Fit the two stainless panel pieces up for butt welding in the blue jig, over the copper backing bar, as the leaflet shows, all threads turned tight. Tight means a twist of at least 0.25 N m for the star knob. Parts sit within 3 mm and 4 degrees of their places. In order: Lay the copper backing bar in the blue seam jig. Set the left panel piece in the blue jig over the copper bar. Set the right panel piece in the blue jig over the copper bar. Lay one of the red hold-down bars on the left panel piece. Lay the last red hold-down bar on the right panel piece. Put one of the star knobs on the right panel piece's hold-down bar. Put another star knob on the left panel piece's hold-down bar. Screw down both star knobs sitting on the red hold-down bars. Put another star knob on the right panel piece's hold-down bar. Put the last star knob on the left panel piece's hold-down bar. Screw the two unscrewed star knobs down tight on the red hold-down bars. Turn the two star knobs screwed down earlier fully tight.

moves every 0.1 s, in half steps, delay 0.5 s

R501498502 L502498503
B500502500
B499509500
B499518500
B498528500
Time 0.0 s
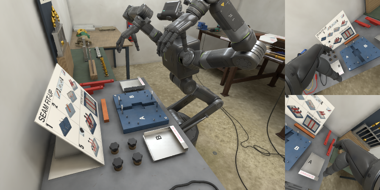C533 R483571485500600500405500469096t515488623i521606624m504606625r487607622l472604602e482533568 L533547405500600500595500530096t515512623i521394624m504394625r487393622l472396602e613551409

B498537501
L504500495 B497543501
R503498501 B497549501
B497554501
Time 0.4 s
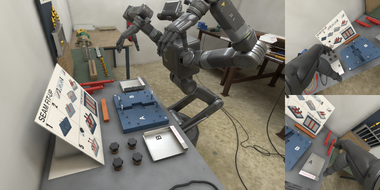C533 R484571482500600500405500469096t515488623i521606624m504606625r487607622l472604602e484533565 L534547403500600500595500530096t515512623i521394624m504394625r487393622l472396602e614551405

B496556501
B496559501
B496560501
B497560501
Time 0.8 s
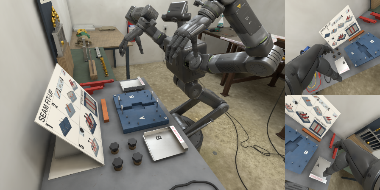C533 R491571465500600500405500469096t515488623i521606624m504606625r487607622l472604602e490533547 L541547385500600500595500531096t515512623i521394624m504394625r487393622l472396602e621551388

B497557501
L499496506 B497553501
B497547501
B497541500
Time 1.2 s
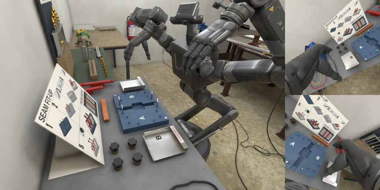C533 R500571441500600500405500469096t515488623i521606624m504606625r487607622l472604602e500533524 L551547362500600500595500531096t515512623i521394624m504394625r487393622l472396602e631551365

B497534500
B498526500
B499517501
B500508500
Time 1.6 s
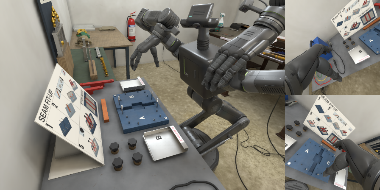C533 R509571419500600500405500469096t515488623i521606624m504606625r487607622l472604602e508533503 L560547340500600501595500531096t515512623i521394624m504394625r487393622l472396602e639551344

R499498506
hold
hold
hold
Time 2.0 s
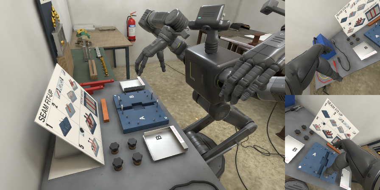C533 R514571408500600500405500469096t515488623i521606624m504606625r487607622l472604602e512533492 L564547329500600500595500531096t515512623i521394624m504394625r487393622l472396602e644550333

hold
hold
hold
hold
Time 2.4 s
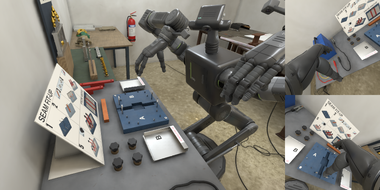C533 R513571409500600500405500469096t515488623i521606624m504606625r487607622l472604602e512533492 L564547329500600500595500531096t515512623i521394624m504394625r487393622l472396602e644551333

hold
L501498502i501500500r500505501
Lm501500500r500528499l501515506
Li502500500m502500500r501560478l505546502
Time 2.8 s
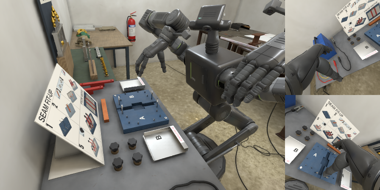C533 R513571408500600500405500469096t515488623i521606624m504606625r487607622l472604602e512533491 L564547329500600500595500531096t515512623i521394624m504394625r487393622l472396602e644551333

Lr502559452l507563477
Lr504534448l506547454
Ll504519458
Lr500500488l500500480
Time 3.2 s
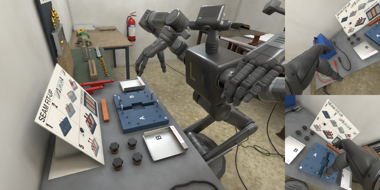C533 R513571408500600500405500469096t515488623i521606624m504606625r487607622l472604602e512533491 L564547329500600500595500531096t515512623i522395624m504394625r487402623l472399604e644551333

Lr500499497l500498494
Lr500500499l500499497
Ri501500500r500495501 Lr500500499
Rm501500500r500472499l501485506
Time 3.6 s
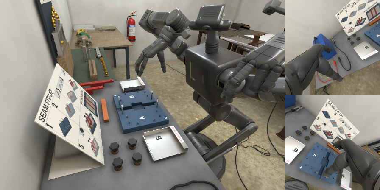C533 R513571408500600500405500469096t515488623i521606624m504606625r487607622l472604602e512533491 L564547329500600500595500531096t515512623i523394624m506394625r490460570l479462567e644551333

Ri502500500m502500500r501440477l505454502
Rr502442452l507437477
Rr505466447l506453454
Rr503492468l504481457
Rr500499492l500499479
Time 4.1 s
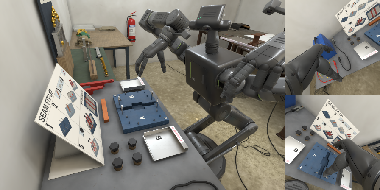C533 R513571408500600500405500469096t515488623i522605624m504606625r487597623l472601604e512533491 L564547329500600500595500531096t515512623i523394624m506394625r490460566l478461560e644551333

Rr500500498l501500496
Rr499501498l501501498
R504500502499500498500
R508504502498500494500l500501498
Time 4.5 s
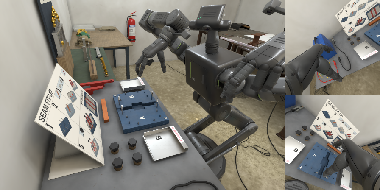C533 R513571408500600500405500469096t515488623i523606624m506606625r490540569l478538567e512533491 L564547329500600500595500531096t515512623i523394624m506394625r490460566l478461560e644551333

R513508501497498488500
R519512500495498482500e494506506
R524516501494498476500e494506509
R533516503493498471500e490510511
R539516501492496465500e486516511
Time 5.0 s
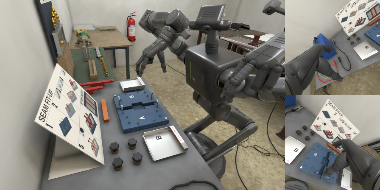C533 R514572408502600500405502469096t515488623i523606624m506606625r490540566l479539560e512533491 L564547329500600500595500531096t515512623i523394624m506394625r490460566l478461560e644551333

R546516501490498459500e484518513
R553512501488500453500e482522516
R558504501488500448500e481524519
R563496502486502442500e481526519
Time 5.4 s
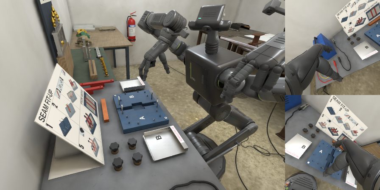C533 R520575407519598496407517467096t515488623i523606624m506606625r490540566l479539560e510535493 L564547329500600500595500531096t515512623i523394624m506394625r490460566l478461560e644551333

R566486502486506438500e481528522
R564474504485508433500e479534526
R562460503486510428500e480534527
R555446505488512422500e480536532
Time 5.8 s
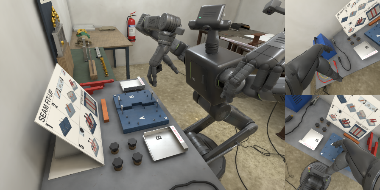C533 R532578407550586489417543464096t515488623i523606624m506606625r490540566l479539560e507539497 L564547329500600500595500531096t515512623i523394624m506394625r490460566l478461560e644551333

R545432504489516417500e481538534
R529422505489520414500e481544534
R510412505493522412500e482546538
R490406507497524407500e484548534
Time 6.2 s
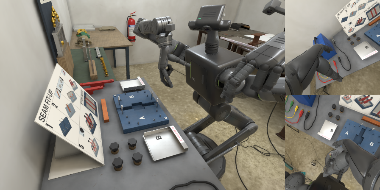C533 R546572406583552478444573462096t515488623i523606624m506606625r490540566l479539560e502546502 L564547329500600500595500531096t515512623i523394624m506394625r490460566l478461560e644551333

R467402505499526403500e487546539
R444408505503528402500e490546540
R421420506506530403500e492550539
R396430505510532398500e495548544
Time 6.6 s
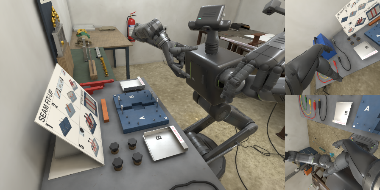C533 R554554406593494464491591460096t515488623i523606624m506606625r490540566l479539560e499554510 L564547329500600500595500531096t515512623i523394624m506394625r490460566l478461560e644551333

R377448509513532396500e499542543
R357468512518534395500e502542544
R349494517521536396500e505540544
R343516523523538397500e510528548
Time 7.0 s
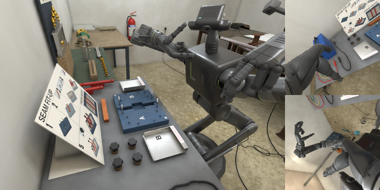C533 R541533406558439446544579459096t515488623i523606624m506606625r490540566l479539560e497563518 L564547329500600500595500531096t515512623i523394624m506394625r490460566l478461560e644551332

R345542534528538396500e514520551
R356562546531538397500e517520551
R378580555529536402500e517514544
R397596565533536400500e520512549
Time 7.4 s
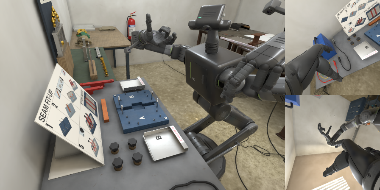C533 R509525407489429431579536450096t515488623i523606624m506606625r490540566l479539560e497572528 L564547329500600500595500531096t515512623i523394624m506394625r490460566l478461560e644551332

R416600576531536404500e522508548
R447596577530530414500e521502539
R471596581529526419500e521502536
R493588581528524425500e521502536
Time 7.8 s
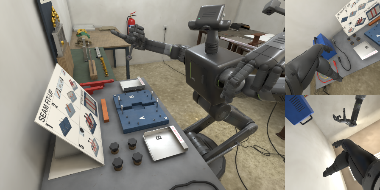C533 R478539414433474431573492432096t515488623i523606624m506606625r490540566l479539560e500575538 L564547329500600500595500531096t515512623i523394624m506394625r490460566l478461560e644551332

R510584582528522429500e521498532
R525574579527518432500e521500532
R536564574526516438500
R544556572524514441500
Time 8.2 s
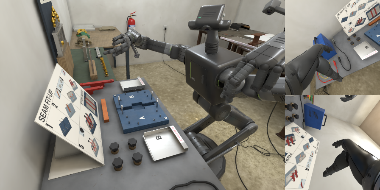C533 R464563431422537449542470414096t515488623i523606624m506606625r490540566l479539560e505576547 L564547329500600500595500531096t515512623i523394624m506394625r490460566l478461560e644551332

R547548569523512447500
R549536564520508454500
R550528558520506458500
R547520553519504464500
